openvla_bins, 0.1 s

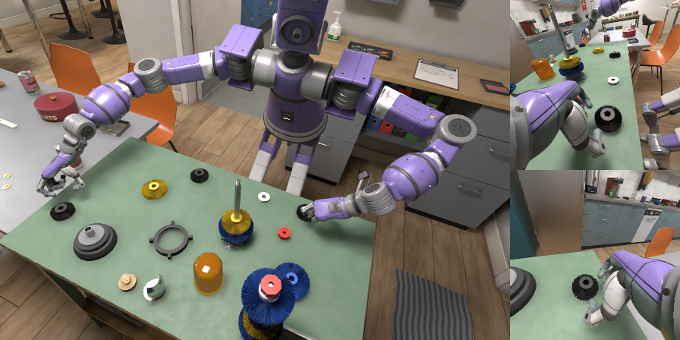R -603 79 889, 12 90 41, -88 29 -39, 30, tips 16 16 107, 16 78 107, 6 44 74, -10 40 66. L 203 140 916, -12 37 92, 99 -4 14, 29, tips 16 -16 107, 16 -78 108, 6 -43 74, -10 -40 66. Base. Camera 776, 8 -71 -70

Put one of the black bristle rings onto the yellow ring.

126 128 128 128 128 128 80 128 128 128 128 128 128 128 128 128 128 128 128 128 128 128 128 128 128 79 128 128 128 128 128 128 128 128 128 128 128 128 128 128 128
